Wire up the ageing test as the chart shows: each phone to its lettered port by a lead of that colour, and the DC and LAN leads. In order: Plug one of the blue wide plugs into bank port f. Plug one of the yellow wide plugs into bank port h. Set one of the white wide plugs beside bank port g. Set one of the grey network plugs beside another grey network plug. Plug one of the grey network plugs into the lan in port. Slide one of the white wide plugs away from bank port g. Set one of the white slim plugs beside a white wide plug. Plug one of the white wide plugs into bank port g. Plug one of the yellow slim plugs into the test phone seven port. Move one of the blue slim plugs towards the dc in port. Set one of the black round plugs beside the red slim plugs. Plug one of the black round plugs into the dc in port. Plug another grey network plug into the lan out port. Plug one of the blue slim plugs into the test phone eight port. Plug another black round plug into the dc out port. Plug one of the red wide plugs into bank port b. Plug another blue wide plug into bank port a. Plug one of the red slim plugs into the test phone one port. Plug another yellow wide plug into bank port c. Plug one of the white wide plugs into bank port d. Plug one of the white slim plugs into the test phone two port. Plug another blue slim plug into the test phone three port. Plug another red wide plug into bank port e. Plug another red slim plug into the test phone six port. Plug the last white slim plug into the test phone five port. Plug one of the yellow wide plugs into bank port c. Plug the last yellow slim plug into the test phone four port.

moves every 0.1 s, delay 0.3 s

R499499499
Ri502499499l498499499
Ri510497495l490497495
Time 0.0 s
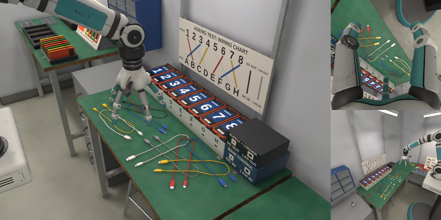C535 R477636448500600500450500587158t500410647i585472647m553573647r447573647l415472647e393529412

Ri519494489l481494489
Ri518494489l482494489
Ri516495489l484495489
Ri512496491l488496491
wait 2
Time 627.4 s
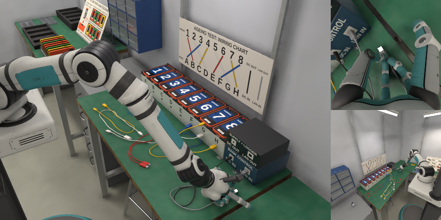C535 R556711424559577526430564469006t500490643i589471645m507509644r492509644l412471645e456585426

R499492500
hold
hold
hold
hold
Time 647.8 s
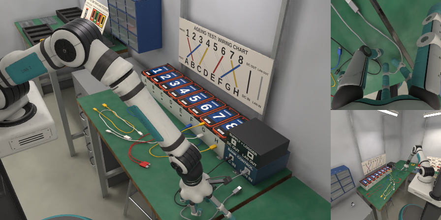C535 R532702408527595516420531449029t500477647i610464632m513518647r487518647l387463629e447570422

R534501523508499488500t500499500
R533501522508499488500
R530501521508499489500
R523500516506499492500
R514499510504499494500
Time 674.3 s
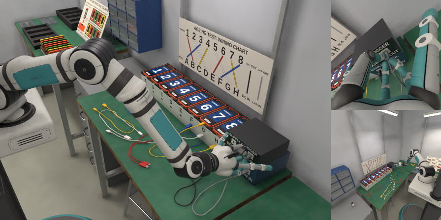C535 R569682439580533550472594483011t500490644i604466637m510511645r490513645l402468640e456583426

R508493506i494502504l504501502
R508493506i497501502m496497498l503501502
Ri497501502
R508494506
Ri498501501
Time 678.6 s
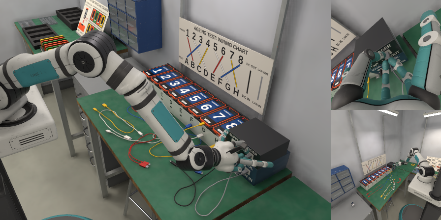C535 R569680440578539548467592479011t500486646i602467638m508511646r492511646l398467638e454579428

R485487497490499514500t500496500i503499497m503504500r497504500
R481486497488499517500t500497500
R478486500487498516500
R473488504486496515500
R471490507485494515500
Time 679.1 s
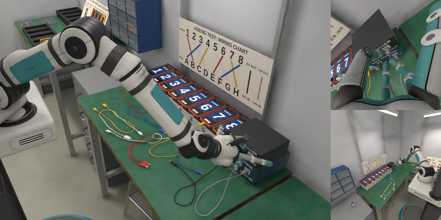C535 R564677438569559543451581468024t500480646i611464630m511516647r488516646l387464629e450571429

R471493510483491514500
R471496514482488513500i500500501
R472502516482486513500
R474514517482484514500i500500501
R477527516483483515500
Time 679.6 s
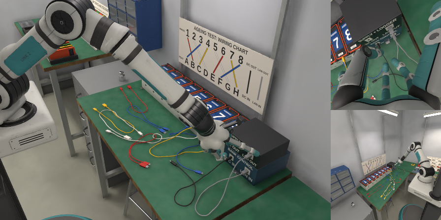C535 R549673441546584529438554443028t500478646i612463629m513518647r487518646l387464629e442557436

R480536514485484516500
R482542512487486515500i501500499
R485543511489488513500
R488538509492490511500i502499498
R491528506495493507500
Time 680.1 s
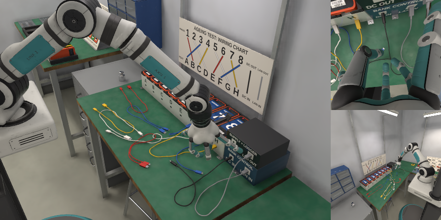C535 R537685449516598510450517415028t500478646i611464631m513518647r487518646l387464629e445559445

R494516503497496504500
Ri501500499
R498500500
hold
hold
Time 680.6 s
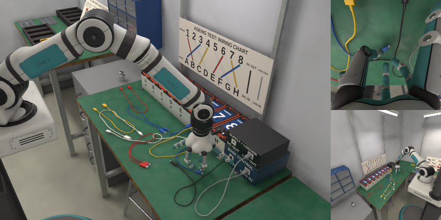C535 R532701452500600500461500408028t500478646i613463629m513518647r487518646l387464629e454572450

Ri502499498
hold
R499501501
R498506502500501500500
R498511503
R498515503500501500500
R498517502
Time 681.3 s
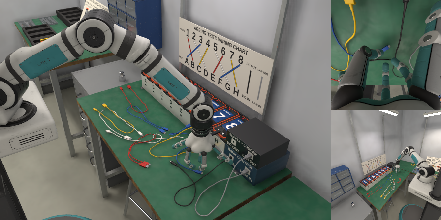C535 R532702452500600500461500408028t500478646i613463629m513518647r487518646l387464629e454572450

R498516501
R499512501
R498508500
R499504500
hold
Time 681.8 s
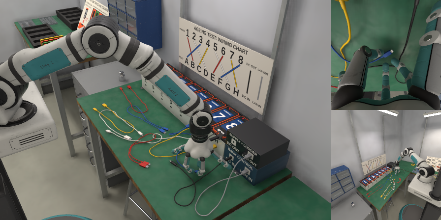C535 R531710453500600500460500409028t500478646i613463629m513518647r487518646l387464629e456577451

hold
Rt500501500m500499500r501499500
Rt500504500m498496500r503496500
hold
Rt500505500m497496500r503496500
Rt500504500m497496500r503496500
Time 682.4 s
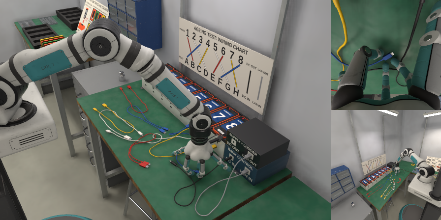C535 R531712453500600500460500409027t500479646i613463629m512517646r487517646l387464629e457579451

Rt500504500m497496500r503496500
Rt500505500m497496500r503496500
Rt500505500m497496500r503496500
R498501500t500502499m499498499r501498499
Rt500509494i498501502m495493494r505493494l502500502
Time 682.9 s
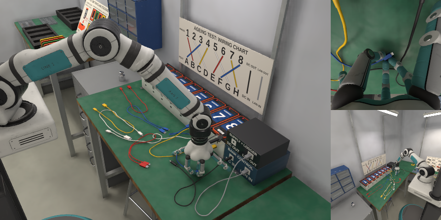C535 R531712453500600500460500409013t500486647i613463629m509512647r491512647l387464629e457579451

Rt500516489i495502505m491488490r509488490l505501505
Rt500518488i493502506m490486490r510487490l506502506
Rt500514491i493502506m492489492r507489492l507502506
Rt500509495i494502505m495492495r505492495l506502505
Rt500504497i495502503m496495496r503496497
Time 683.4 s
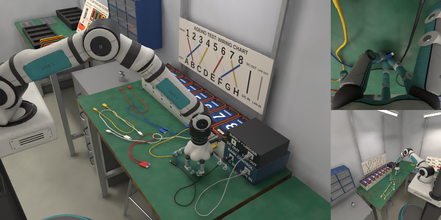C535 R531712453500600500460500409007t500489645i610464632m507510646r493510645l390464632e457579451

Rt500505497i498501501m496494496r504495497l501501501
Rt500506496i499500501m495494495
Rt500507496i495501503m495493495r505494496
R499498500t500508495i495501503
R498493500i498501501m494492494r506493495l501500500
R498484499500499500500t500509494i497501502m493492494r506493494l501500501
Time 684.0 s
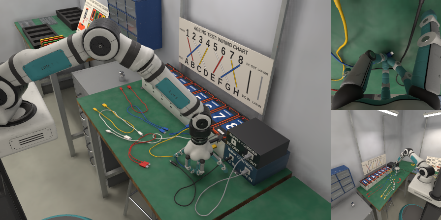C535 R531712453500600500460500409002t500492643i603467637m506508645r494507644l396467637e457579451

R498475499500497500500t500510493i496502502m493491493r507492493l501500501
R497474499500493500500t500508495i495502503m494493495r506494495l505501503
R497477500500487500500t500507495i496502502l503501502
R496484502500478500500i495501502
R496491503500471500500t500508495i496501502
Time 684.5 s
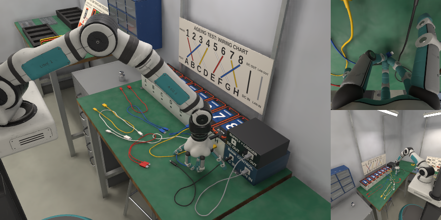C535 R531706453500600500461500408002t500492643i597468642m506508645r494507644l397467638e455574451

R495496504500468500500t500510493m493491493r507493494
R496498504500466500500t500512492i498501501m492490492r508491493
R497499505500466500500r509491492l497499498
R498501505500466500500
R499503505500466500500t500513491
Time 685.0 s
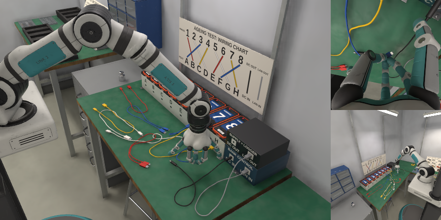C535 R529699454500600500503500400002t500492643i590470645m506508645r494506644l403469642e452569452

R500505505500466500500
R500507506500467500500
R501510506500468500500
R502513504500473499500
R501516502500482499500
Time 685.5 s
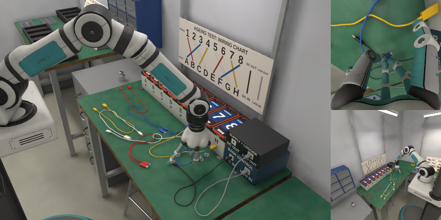C535 R529700457500600500563500422002t500492643i589471645m506508645r494506644l402468641e452570453

R499517501500496500500
R498516501500508500500t500511493m493490493r508492493
R500512503500509500500t500507496m495493495r506495496
R502506506500505499500t500508495m494492494r506494495
R502502506m495493495r506495495
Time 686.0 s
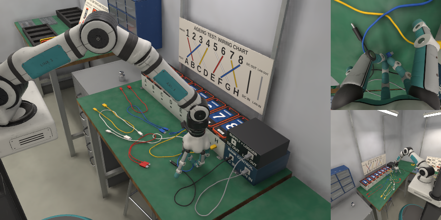C535 R529708459500600500587500451002t500492643i589471645m506508645r494506644l402468641e455575454

R501502504t500510494m494492494r507494495
Rt500511493m493491493r508492494
Rt500513491m492489491r509491492
hold
hold
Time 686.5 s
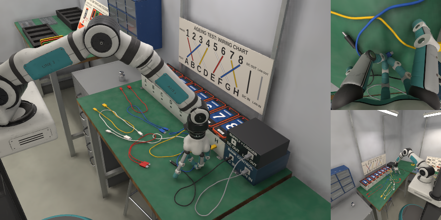C535 R530711461501600500583499444002t500492644i589471645m506508645r493506644l402468641e457578455

Rt500511492i502499499m493491492r508492493l497499498
Rt500503497i511496494m498497497r503499498l493497494
Rt500492501i517495490m504505500r497507501l488496490
Rt500488503i517494489m506509502r495510503l489496491
Rt500487505i514496489r494512504
Rt500487505i509497493r496507502l493498494
R499497499500500500500t500494502m502503501
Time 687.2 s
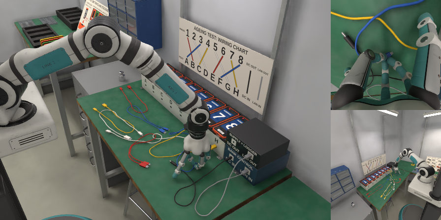C535 R530712461501600500583499444004t500491643i598468640m507508644r493507643l398467639e457578455

R498493499l497499497
R498487498t500496500m502503500r498502500
R498480497501502499500t500499499
R498479497502507498500m502502500r499502500
R499484497505515495500
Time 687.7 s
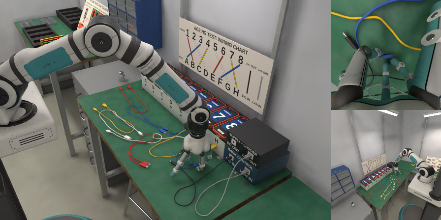C535 R530710461501600500583499444028t500476647i612464629m512517647r487518647l388464630e456578455

R500491497508522492500
R500495496510528490500
R500498495512531491500
R499499495513532492500
R499500494514533494500
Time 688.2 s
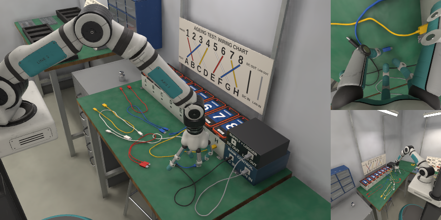C535 R531703460511599507565498424032t500476646i613463629m514519646r486520647l389464631e452569453

R498500495515532495500
R497501495515531497500
R497501495515529498500
R498502496515528499500
R497502495516529500500
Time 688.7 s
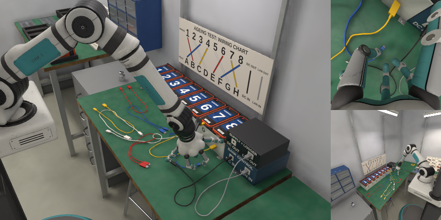C535 R531703458531593519511516402033t500476646i613463629m514520646r486520647l389464631e449564448

R496502496518529500500
R496503496519529500500
R496504496519529500500
R495504498520527500500
R495504498519524500500
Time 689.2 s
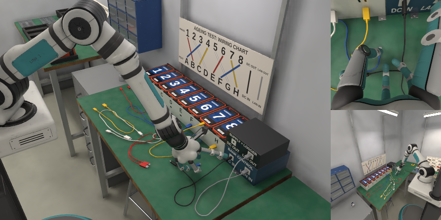C535 R530704455544586526461544419033t500476646i613463629m514520646r486520647l389464631e448564444

R496503498514518500500
R497501499509511499500
R498499500505505499500
hold
hold
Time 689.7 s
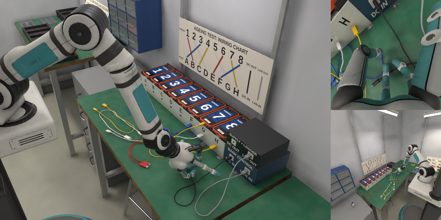C535 R528707454555577531434563460033t500476646i613463629m514520646r486520647l389464631e450566440

R499496502499501500500
R500491504499502500500
R500486508500504499500
R500486510500506499500
R501491513500508500500
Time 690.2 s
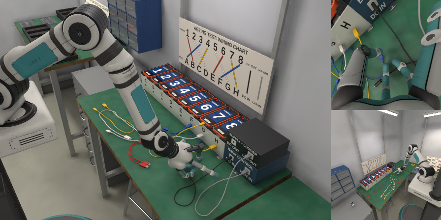C535 R528706455557576530433564463033t500476646i613463629m514520646r486520647l389464631e450566440

R501498514500508500500
R501504511500506500500
R500506506500504500500
hold
R500500500
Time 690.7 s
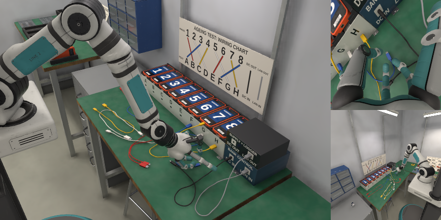C535 R529702461561576523429565472033t500476646i613463629m514520646r486520647l389464631e447562447

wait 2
R499499500
hold
R499500500
R501506500500499500500
R502512500500497500500
R501513499
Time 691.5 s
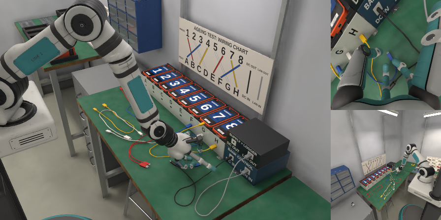C535 R529703462561576522429565474033t500476646i613463629m514520646r486520647l389464631e448563449

R499511499t500501500m499499500r501498500
R499506500t500502499m499499499r501498499
R498503500t500505498i496501504m497496498r503496498l501501501
R498501500t500502500i501500500m499499500r501499500l498500498
R498501499t500499500m500501500r500501500
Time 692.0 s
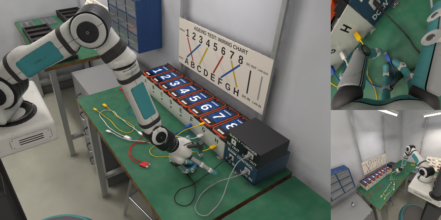C535 R530709462560576523429565472031t500476646i613463629m514519646r487519646l389464631e451568448

R498501499t500502500i499500500m499499500r501499500l498499498
R498502499t500504498i496501504m498498499r502498499l502500502
R498502499t500505498i494502505m498498499r503497499l505501504
R498502500t500502499i494502505m499500500r501499500l506502505
R497502500t500502499i494502504m498499500r502499500l506502504
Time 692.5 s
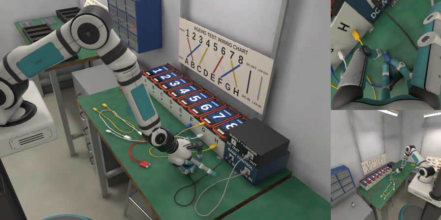C535 R530710462561576523429565472024t500479645i610464632m512515645r488515645l391465632e452569448

R497502500t500500501i494502504m499501501r500501501l505502504
R497502499t500502499i495501503m499501500r501500500l504502503
R497502499t500501500i494502504m500502501r500502501l505502503
R497503499t500502499i494502504m499501500r501501500l502501501
R497503499t500502500i495502503m499501501l503501502
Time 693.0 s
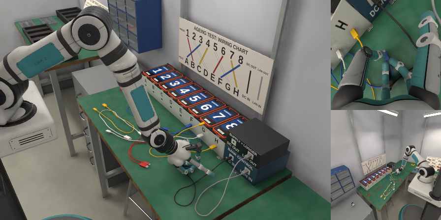C535 R529711461561576523429565472015t500483644i600467639m510511643r491511644l398467639e452569448

Rr501501501l504501502
Rt500499501i498501501m500504502r500503502
Rt500501500i498501501m498502501r501502501
Rt500502500i498501501r502502501l503501501
Rt500503499i498501501l503501502
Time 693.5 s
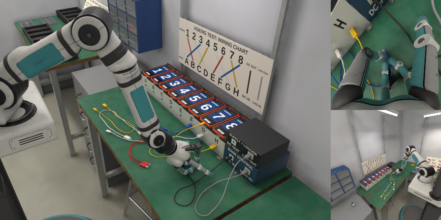C535 R528712461561576523429565472010t500486644i594470643m510509643r491508643l405469642e452570447

Ri498500501m498502500r502501500l504501502
Rt500502499i498500501m498501500
Rm498502501l501500500
Rm498502501l501500500
Rm498502501
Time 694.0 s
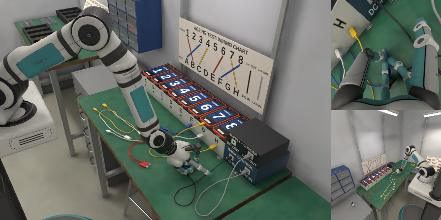C535 R528712461560576523429565472007t500488643i591470645m509508643r492507643l409471645e452570447

Rr502501501
hold
hold
hold
Rm498502500
